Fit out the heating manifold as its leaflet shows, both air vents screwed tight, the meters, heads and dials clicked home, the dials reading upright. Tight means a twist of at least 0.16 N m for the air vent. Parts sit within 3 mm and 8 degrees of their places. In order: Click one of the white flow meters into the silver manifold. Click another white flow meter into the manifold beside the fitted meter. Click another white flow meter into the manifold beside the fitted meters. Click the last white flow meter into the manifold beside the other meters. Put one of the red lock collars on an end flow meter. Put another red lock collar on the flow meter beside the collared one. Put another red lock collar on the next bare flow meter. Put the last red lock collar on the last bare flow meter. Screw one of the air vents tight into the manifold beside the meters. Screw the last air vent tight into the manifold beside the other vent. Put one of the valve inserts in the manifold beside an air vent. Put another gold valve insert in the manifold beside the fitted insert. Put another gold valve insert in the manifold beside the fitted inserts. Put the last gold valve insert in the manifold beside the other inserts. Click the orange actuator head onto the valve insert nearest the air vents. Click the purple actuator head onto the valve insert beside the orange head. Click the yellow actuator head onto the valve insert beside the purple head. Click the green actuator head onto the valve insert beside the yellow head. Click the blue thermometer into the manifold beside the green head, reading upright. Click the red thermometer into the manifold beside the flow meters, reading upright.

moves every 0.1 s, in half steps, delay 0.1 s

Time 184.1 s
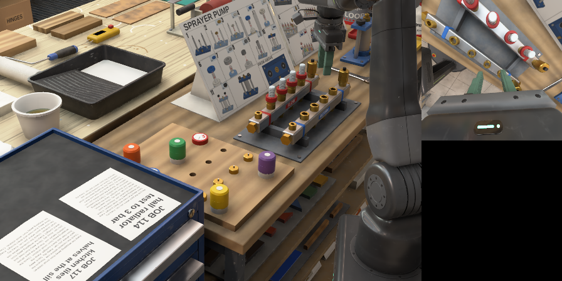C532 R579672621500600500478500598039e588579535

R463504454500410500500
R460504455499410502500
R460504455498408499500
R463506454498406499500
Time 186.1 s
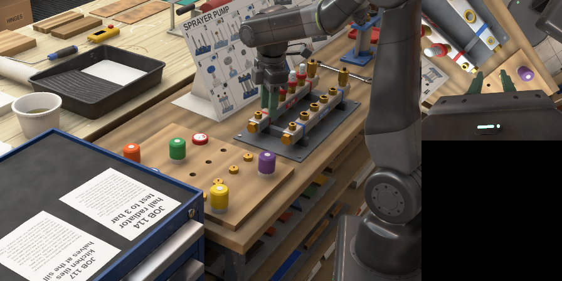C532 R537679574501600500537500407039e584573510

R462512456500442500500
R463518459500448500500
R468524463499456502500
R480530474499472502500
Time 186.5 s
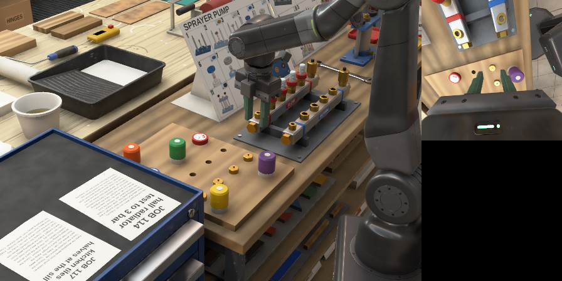C532 R530681566500600501570500429039e582573508

R490532487500486500500
R498524495
R499514497
hold
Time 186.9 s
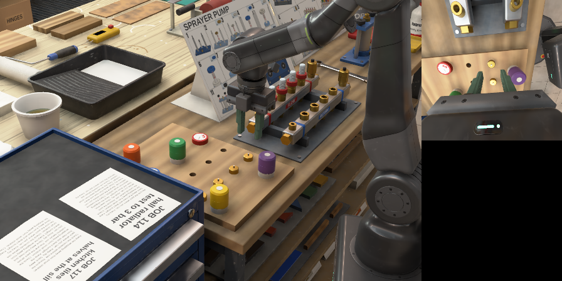C532 R525688561500600500582500443039e578574509

hold
hold
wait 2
R502500501
hold
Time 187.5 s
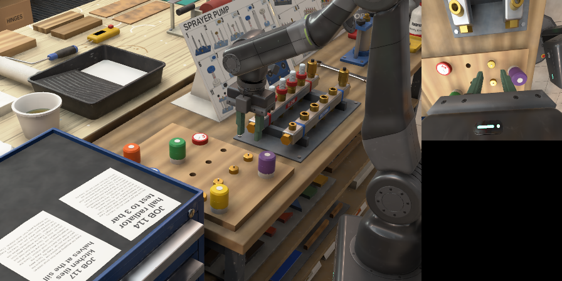C532 R525689561500600500582500443039e578574509

R503500499
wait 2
R501500498
R501512498
R501526498
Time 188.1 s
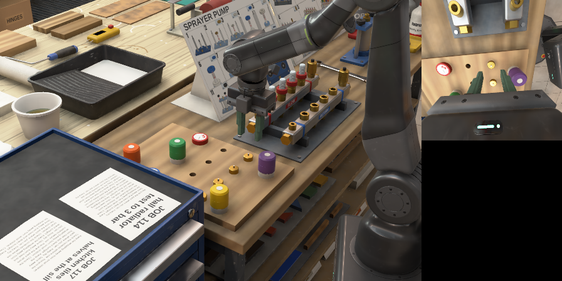C532 R526689561500600500582500442039e578574509

R500542500
R500554500
R501556498
R501548498
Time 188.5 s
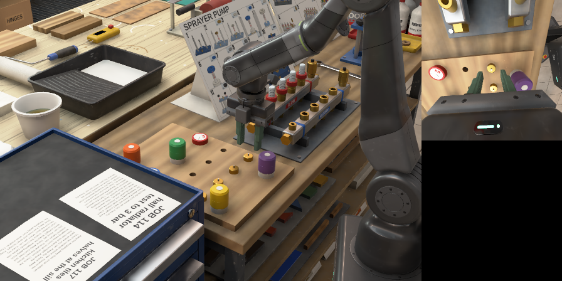C532 R526697561500600500582500442039e572576513

R501530498
R501516498499500502475
R501506498
R503502499500500500500
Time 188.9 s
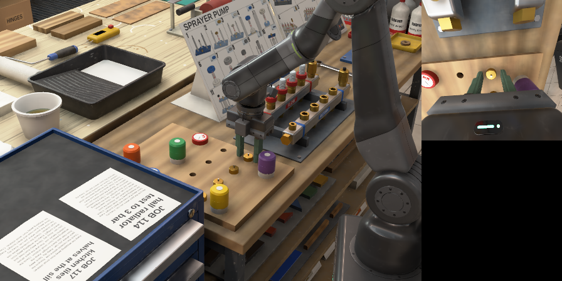C532 R525705561500600500582500442039e568578516

hold
R501498498
hold
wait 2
R503484499
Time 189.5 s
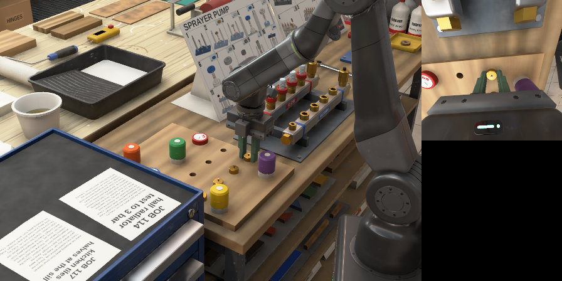C532 R525705561500600500582500443023e567578516

R503468499
R501448498
R504434502
R518424518
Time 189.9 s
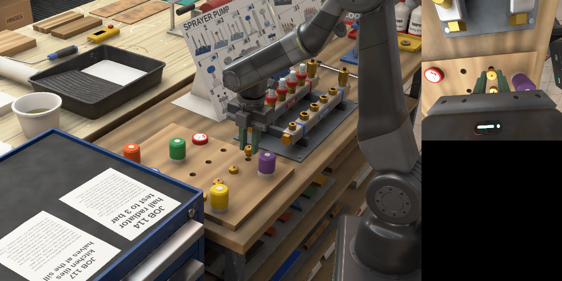C532 R526697561500600500582500443023e571576513

R537428537
R552448557
R564470570
R572482578
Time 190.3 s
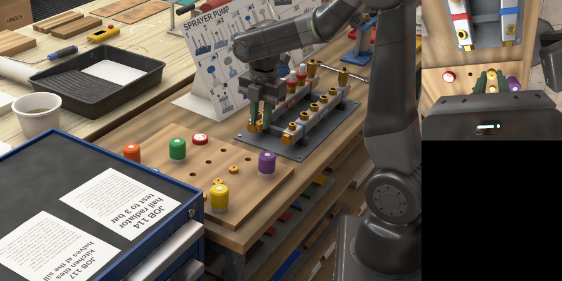C532 R534684571499600500582500443023e581573510

R573488578
R572490578
R572490578
R572490578
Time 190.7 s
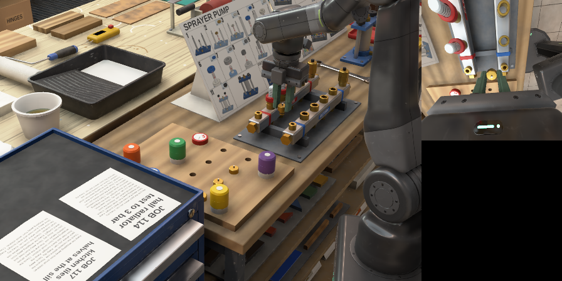C532 R550682587499600499582500442023e584574516

R572490578
R572490578
R572488578
R572490576
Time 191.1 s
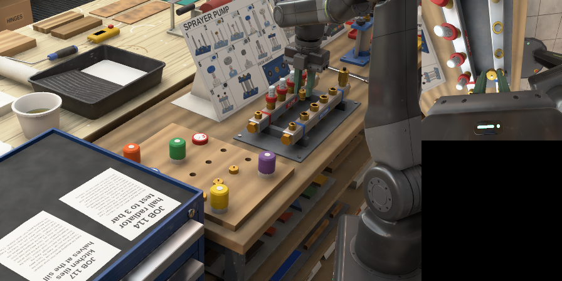C532 R565679604499600499582500443023e585576525

R572490578
R572490578
R570494575
R562504565
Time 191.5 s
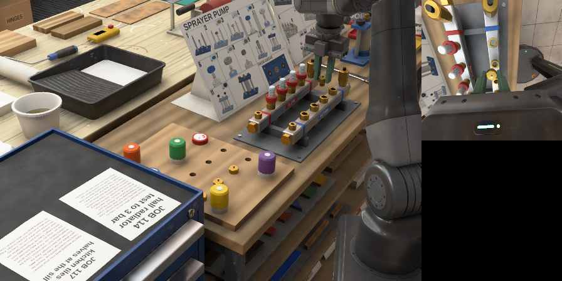C532 R581677621500600499582500443023e588579536

R549514553
R530524532
R512528512
R503520499
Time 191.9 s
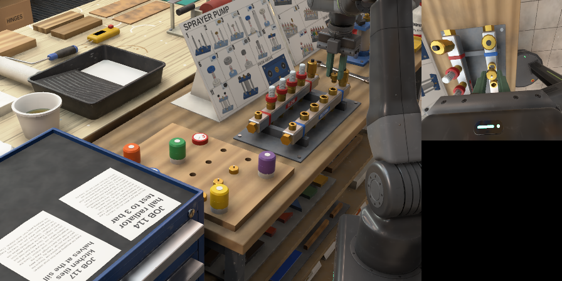C532 R590682631500600500582500443023e590584546

R499510497
R499504497
hold
hold
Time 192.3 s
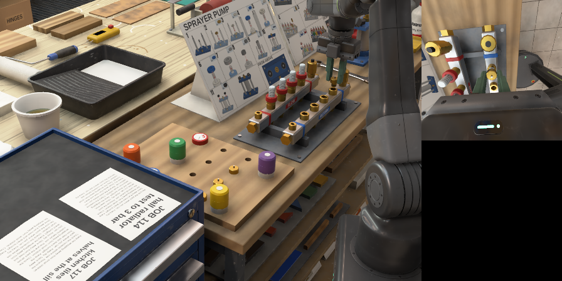C532 R590684631500600500582500443023e590585548

hold
hold
R499498497
hold
hold
R499498497
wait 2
R499506497
R500512496
R499518497
R501518498
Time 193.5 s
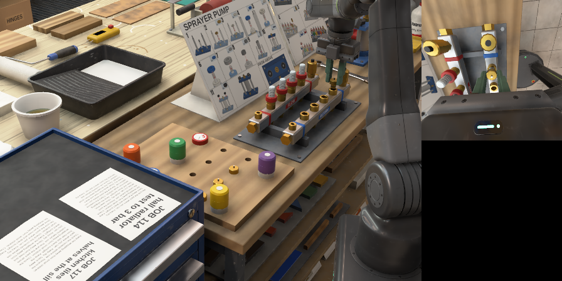C532 R590685631500600500582500443023e590585548

R501516498
R501512498
hold
hold
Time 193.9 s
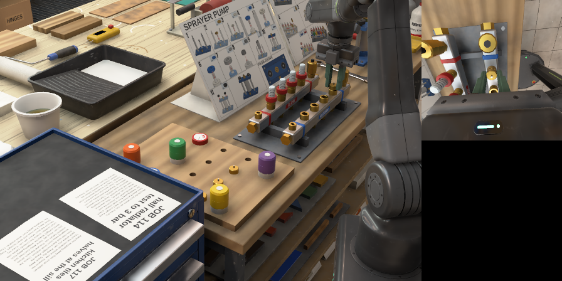C532 R590689631500600500582500443023e590586549

R499500497
hold
R499500497500500500514
hold
R501498498
hold
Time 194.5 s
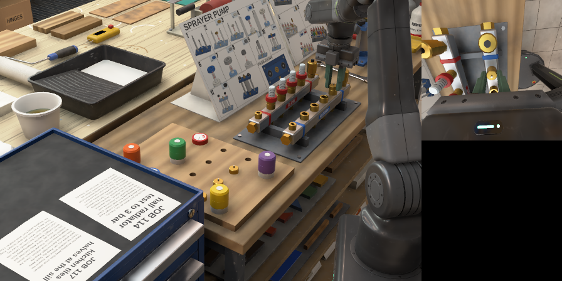C532 R590689631500600500582500443029e590586549

hold
hold
R499490497
R499476497
R499452497500500500503
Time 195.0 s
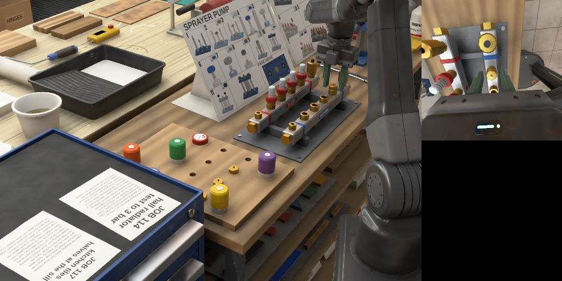C532 R590689631500600500582500443037e590586549

R497428497
R483426480
R458444450
R438470426
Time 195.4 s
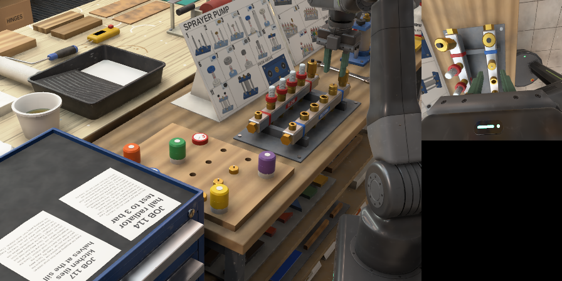C532 R588676629500600500582500442040e590582543

R432492419
R430504419
R430508419
R430508419
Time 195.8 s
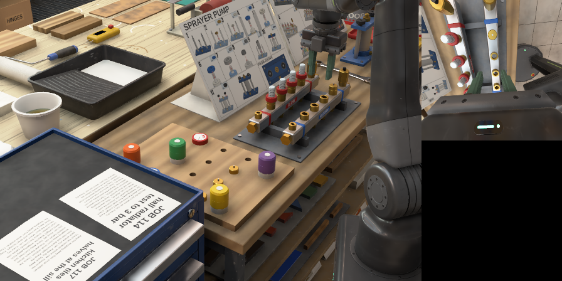C532 R574673613500600500582500443040e588577529

R431508417
R431508417
R430508419
R430508419
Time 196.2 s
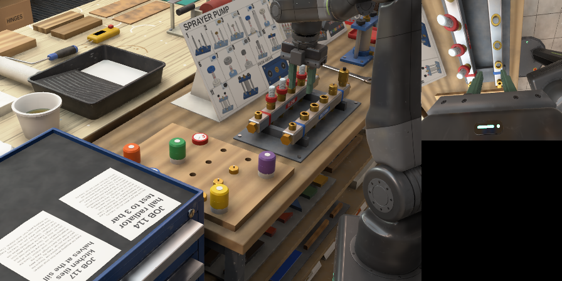C532 R559675596500600500582500443040e586574518

R431508417
R430508419
R430510419
R430510419
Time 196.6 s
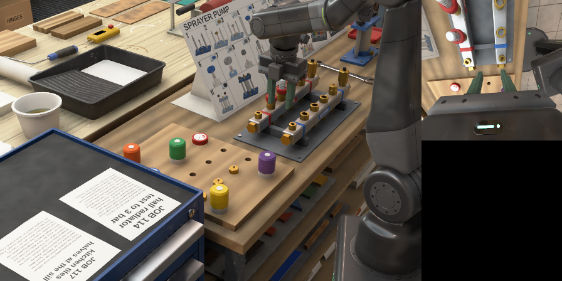C532 R544677579500600500582500442040e586572510

R430508419
R430510419
R430512419
R436518425
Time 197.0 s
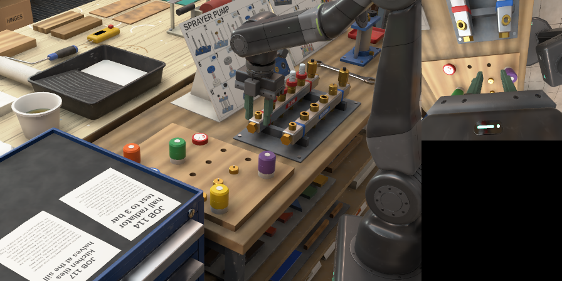C532 R528679561500600500582500442040e584572506

R445526436
R460532455
R481532479
R494526493
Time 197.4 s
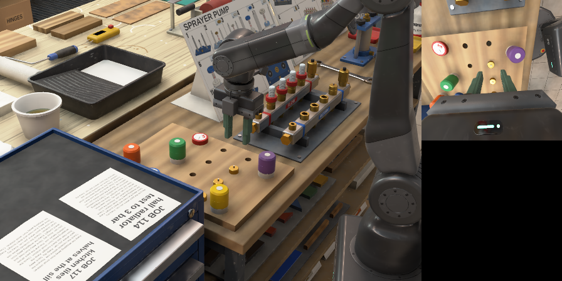C532 R517684548500600500582500443040e579573504

R499516497
R501508498
R502504501
hold
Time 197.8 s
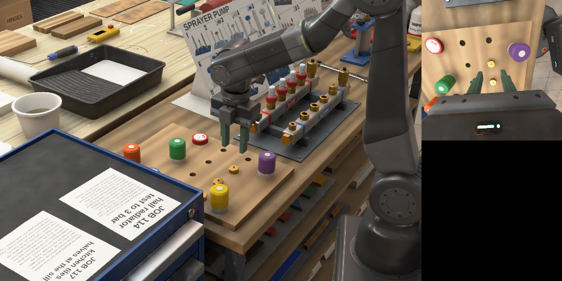C532 R516689547500600500582500442040e576574505

hold
hold
R501504498
R500516500502500501500
R502534501
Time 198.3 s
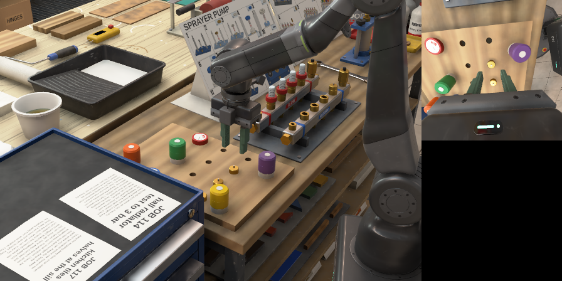C532 R516689547500600500582500442040e575574505

R502550501
R502556501
R502552501
R502540501
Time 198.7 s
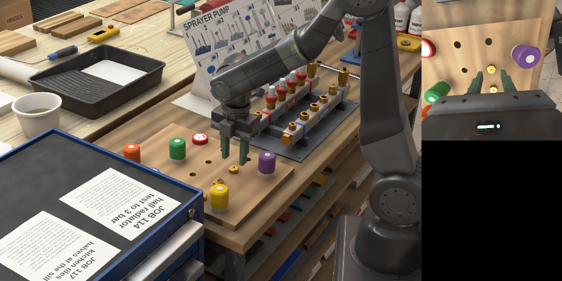C532 R516699547500600500582500442040e569576508

R502524501
R502510501500500500475
hold
hold
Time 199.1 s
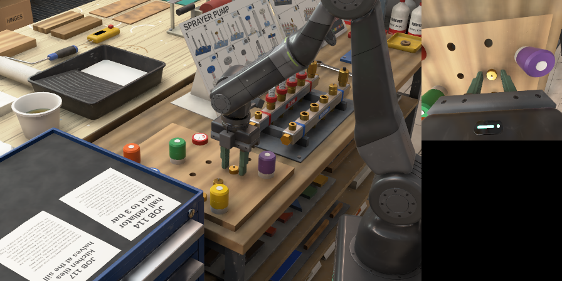C532 R516705548500600500582500443040e565578510

hold
hold
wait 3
R501486498
R501468498
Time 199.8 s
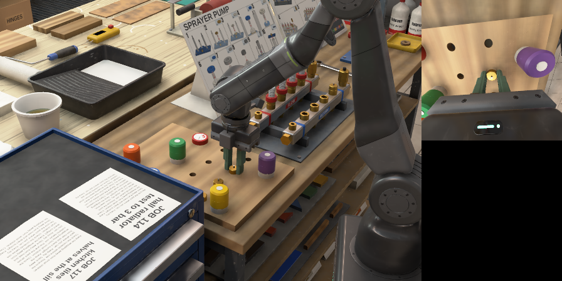C532 R516705548500600500582500442023e565578510

R503446499
R506432502
R518424518
R536428539
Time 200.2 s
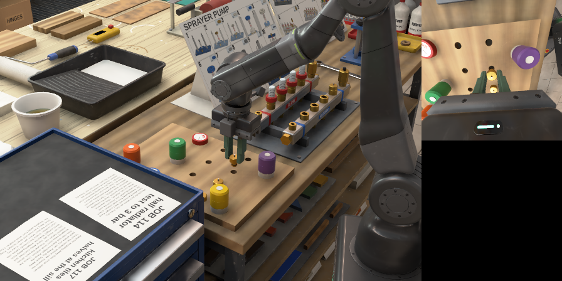C532 R516695548500600500582500443023e572575507

R556448558
R568470572
R572484578
R572488578
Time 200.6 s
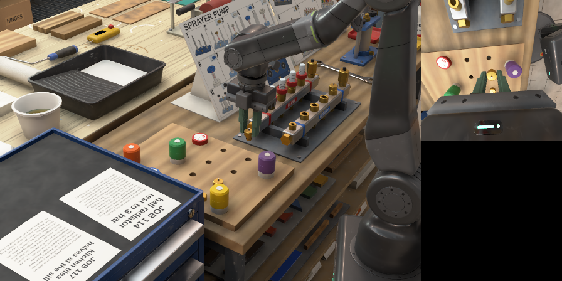C532 R527683559499600500582500442023e582573506

R572490578
R573490580
R573490580
R573490578
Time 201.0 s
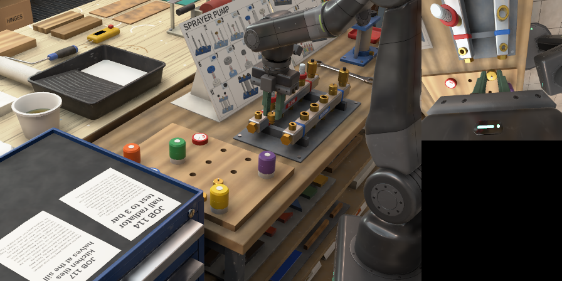C532 R542681576499600500582500443023e585573511

R573490578
R572490578
R572490578
R573490580
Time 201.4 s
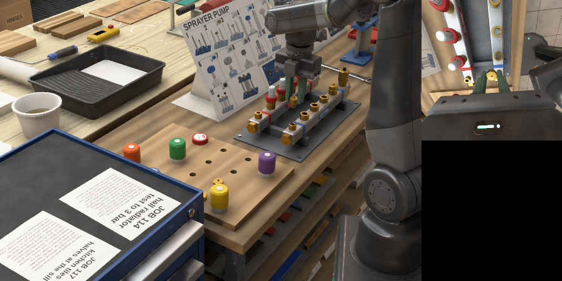C532 R558679593499600500582500443023e586574518

R573490580
R570494577
R563504568
R553516555
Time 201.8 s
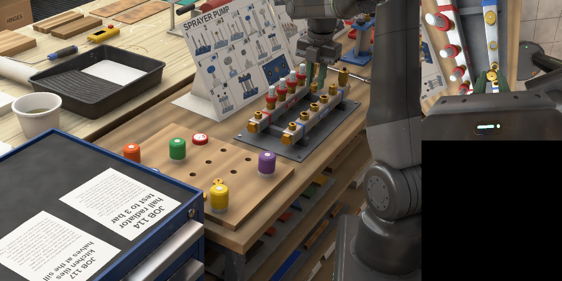C532 R574677610499600500582500442023e588577529

R532524533
R512528514
R502522501
R499512497
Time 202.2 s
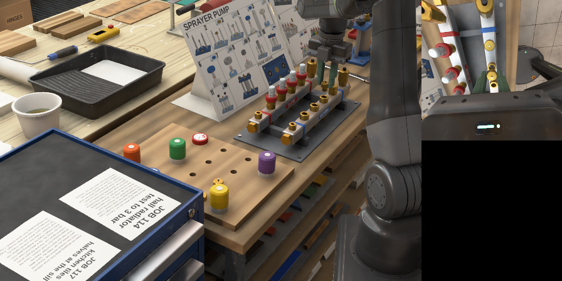C532 R581682619500600500582500443023e588580537

hold
hold
hold
R501506498
R502512501
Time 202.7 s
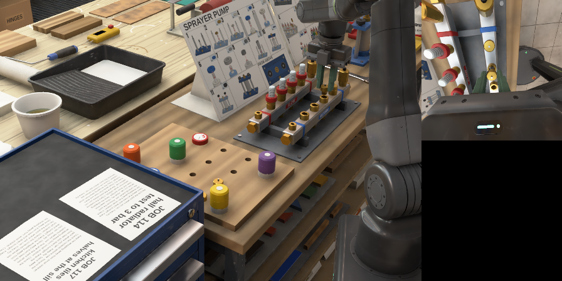C532 R581684619500600500582500443023e588580538

R502518501
R501520498
R499518497
R499512497
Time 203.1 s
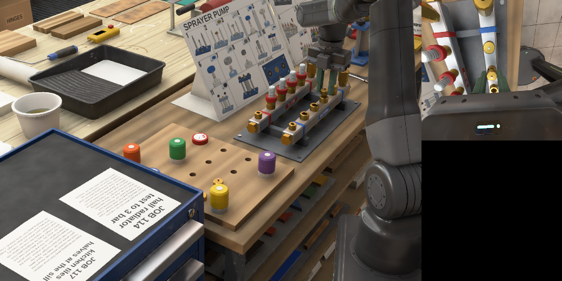C532 R582687619500600500582500442023e588581539

R501506498
hold
hold
R501500498500500500514
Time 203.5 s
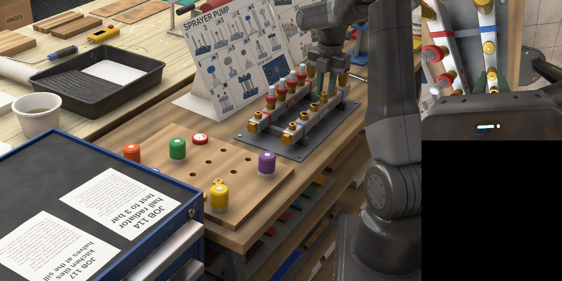C532 R582689619500600500582500443023e587581540

hold
hold
hold
R498498499
hold
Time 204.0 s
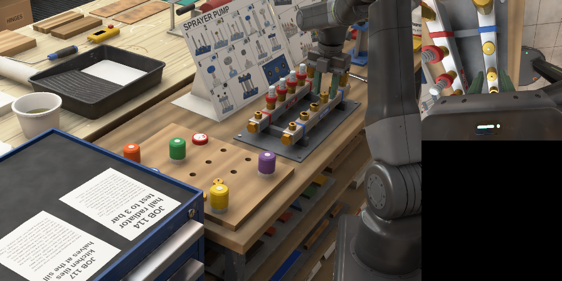C532 R582689619500600500582500443037e587581540

hold
hold
R501490498
R501474498
R500450496500500500503
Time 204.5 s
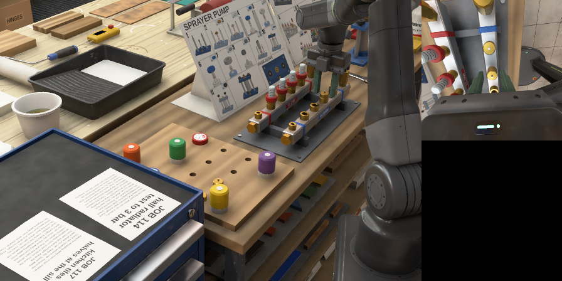C532 R582688619500600500582500443037e587581540

R497426492
R480426474
R457448447
R438474426
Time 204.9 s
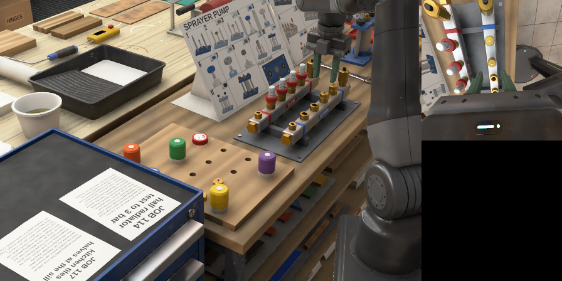C532 R579674615500600500582500442040e589578533

R430494419
R428504418
R428508418
R429508416
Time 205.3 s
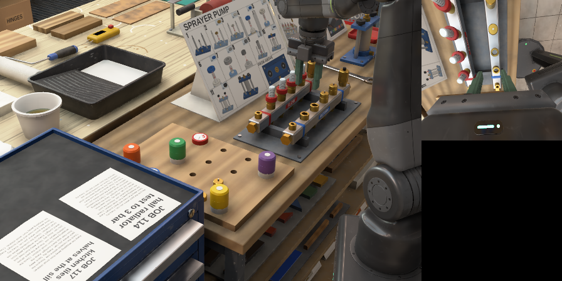C532 R565673601500600500582500443040e588574520

R429508416
R431508417
R431510417
R429510416
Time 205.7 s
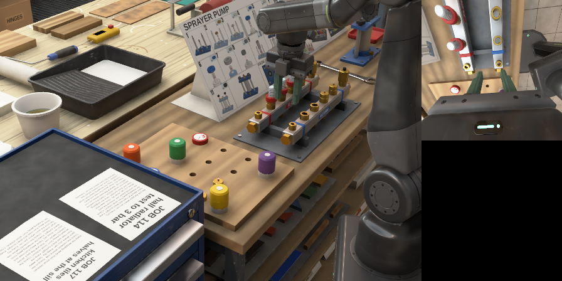C532 R548675581500600500582500443040e588572511

R429510416
R428508418
R428508418
R428508418
